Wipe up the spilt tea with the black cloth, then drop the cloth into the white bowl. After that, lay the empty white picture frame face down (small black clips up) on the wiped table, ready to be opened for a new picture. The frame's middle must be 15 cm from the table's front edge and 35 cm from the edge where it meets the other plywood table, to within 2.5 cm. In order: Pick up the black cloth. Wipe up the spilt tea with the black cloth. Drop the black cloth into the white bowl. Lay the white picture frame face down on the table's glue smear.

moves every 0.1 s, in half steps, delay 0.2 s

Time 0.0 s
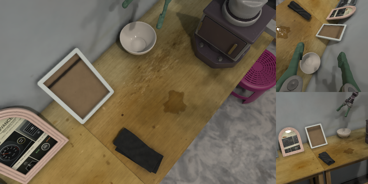C571 R501635355452574454414469540100

hold
R494508485497498498500
R482518464494496495500
R476530442492492491500
R472540427488492489500
R473548415487492488500
R478552412487492488500
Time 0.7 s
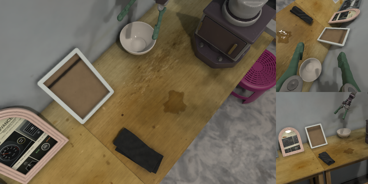C571 R497640345458574448411476538100

R485552409486494489500
R488554409487496490500
R492556410489496492500
R497558410489498492500
R498558412489498494500
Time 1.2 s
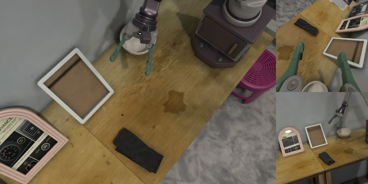C571 R492655321469572438407490535100

R503560412490498497500
R507560413490500497500
R509560414490502497500
R512562414488502499500
R515562416490502500500
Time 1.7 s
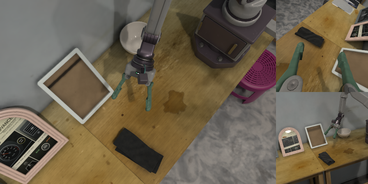C571 R493671296473567431406498534100

R517562420490502503500
R518560422489504504500
R518554432490504503500
R519546444492502504500
R513528465495502504500
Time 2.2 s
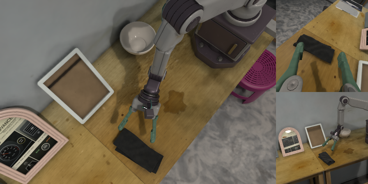C571 R497687276471561426407500536100

R505510486
R502502497
hold
hold
R496510492
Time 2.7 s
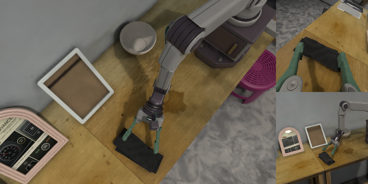C571 R500694268469557424407500538100

R490528480
R489540474
R488544476
R493538482
R497526490
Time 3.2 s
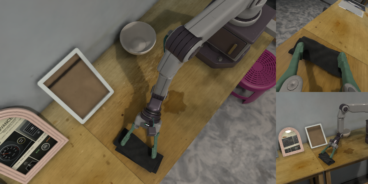C571 R498700263469557424407500538100

R500514497
hold
hold
R500504503501500498490
R502502504501500498490
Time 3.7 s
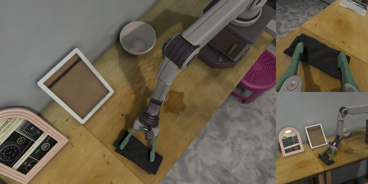C571 R497704261469557424407500538100

R502502507502500501490
R505502506502500501490
R504502505501500498490
R502502507501500498490
R502502507500500500490
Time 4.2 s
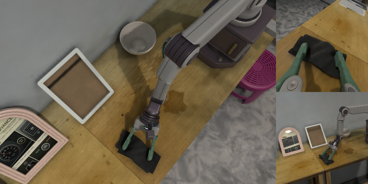C571 R497704262469557424407500538080

R502502507500500500490
R502502507501500498490
R502502507501500498490
R502504507502500501490
R504504505502500501490
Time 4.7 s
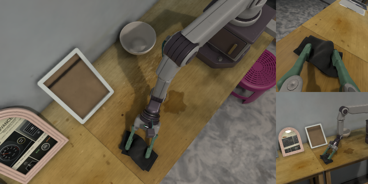C571 R497704263469557424407500537057

R504502505501500498490
R502502504501500498490
R500504503500500500490
R502502501500500500490
R502502501501500498490
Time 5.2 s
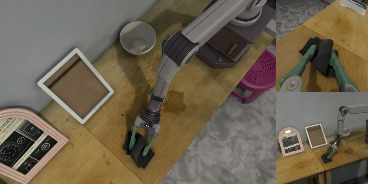C571 R498704264469557424407500538034

R509504512503496500490
R523504529502490501490
R537506547500484500493
R546506559500478500494
R553506567503474500495
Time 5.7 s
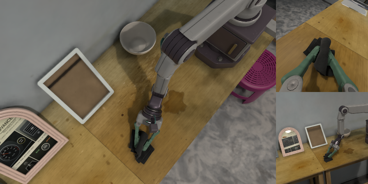C571 R500704267472557423406500534012

R559506568504474498500
R560506567502474497500
R558506563504472498500
R554506558506474499500
R549506551508476499500
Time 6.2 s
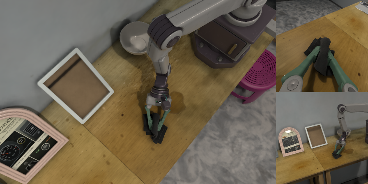C571 R515704285491558419401499511008

R547506547510478497500
R544506545508480499500
R544506545508482499500
R544506545508484499500
R543506547506486499500
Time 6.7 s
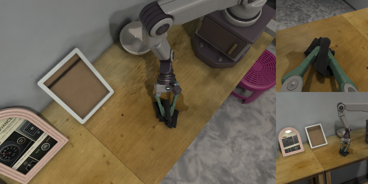C571 R527704298507562422400499491008

R544504545503486500500
R544504545501488498500
R544506545501488498500
R544506545503486500500
R544506545504486498500
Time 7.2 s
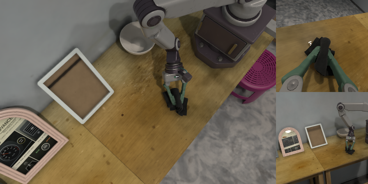C571 R537704310515564424402499480008

R544506538502486497500
R545504526501484498500
R540504513503484500500
R530506497503486500500
R514504481502488497500
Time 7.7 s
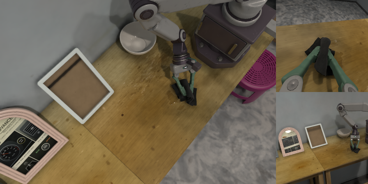C571 R547704319523564426405499469008

R498504466500490497500
R482506457500496500500
R469504455
R460504453499502502500
R459504452499504502500
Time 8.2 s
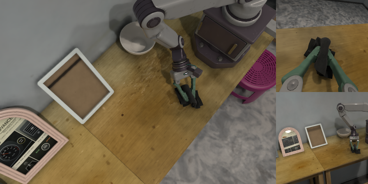C571 R548704312530565430408501461008

R459504455499504502500
R459504455499504502500
R459504455
R459504455499502502500
R459504457499502502500
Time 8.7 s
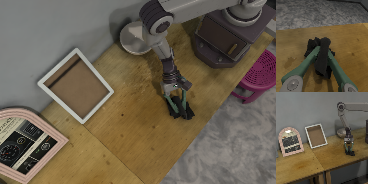C571 R538704301528564429407501464008

R457504463499504502500
R458504476
R458502493502504501500
R457504511502504501500
R464504525500504500500
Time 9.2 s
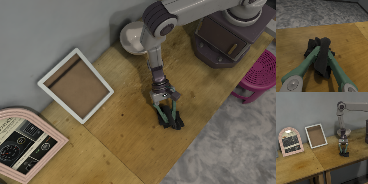C571 R527704292527564428406500466008

R475504537
R491504543502500501500
R509504544
R527504545502496501500
R537504545503494500500
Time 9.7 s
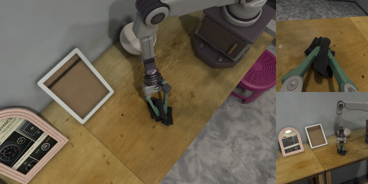C571 R521704300524564427405500468008

R541504545503492500500
R541504545501492498500
R542504544501492498500
R542504544503492500500
R544506545503492500500
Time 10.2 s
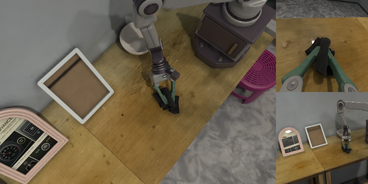C571 R530704311527564428407499464008

R544506545501492498500
R544504545502492497500
R542504544504492498500
R541506543503492500500
R537506537501492498500
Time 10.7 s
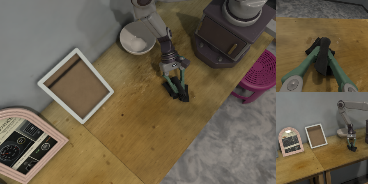C571 R540704323531564430409499459008

R532504531
R523504522503494500500
hold
hold
hold
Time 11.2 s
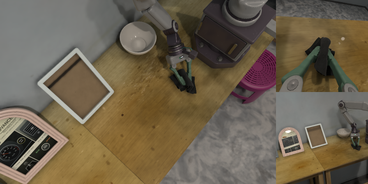C571 R547704330534564431411499455008

R483490502504508498500
R458476503508518499500
R438460504510526500500
R428450506510532500500
R425446507507536500500
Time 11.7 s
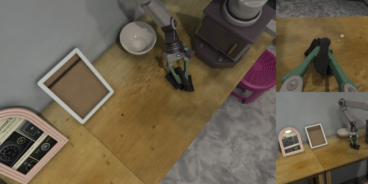C571 R542702331530566431408501461008

R424444508506536502500
R426444512508536503500
R428448516508538503500
R433450520506538502500
R435452524506538502500
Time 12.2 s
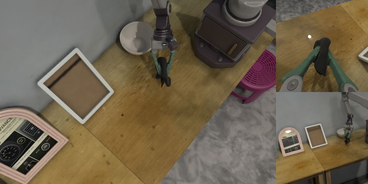C571 R520686334504573432400502496008

R440458530506538502500
R445466537506538502500
R451474543506538502500
R456482549509536502500
R463488557510536497500
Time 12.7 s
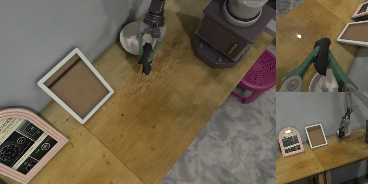C571 R504674342479577439405499532008

R471496563509538494500
R480502565509538494500
R487506565508536493500
R494506565508536493500
R501508563506534492500
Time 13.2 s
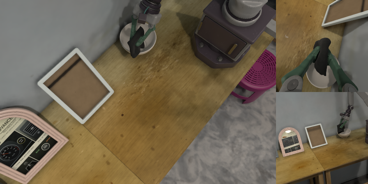C571 R496673358464582456422499562008

R505510554506528492500
R506508542506522492500
R505504524504514495500
hold
hold
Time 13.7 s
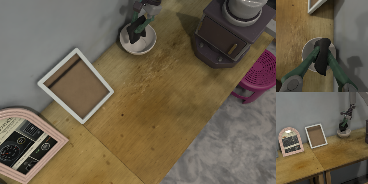C571 R496675373460587470441500581008

hold
R498516499
R498534499
R500546500
R500550500
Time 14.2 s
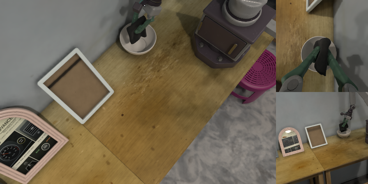C571 R496676373460587471441500581008

R502546501
R502538501500500500540
R500518500500502500540
R500500500500502500540
R500494500500500500540
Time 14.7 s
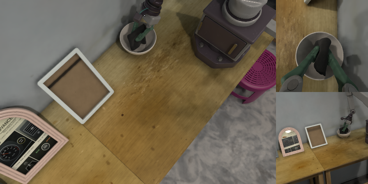C571 R496689373460587471441500581013

R500494500500500500525
hold
hold
hold
R486490489494502505500
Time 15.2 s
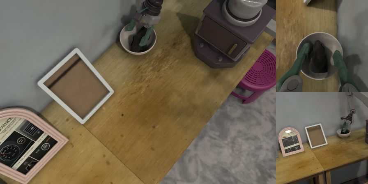C571 R496688373459587471442500581070

R471478476486506512494
R460472463479510515500
R455472459474510515491
R454476458471512516500
R457480458469512515496
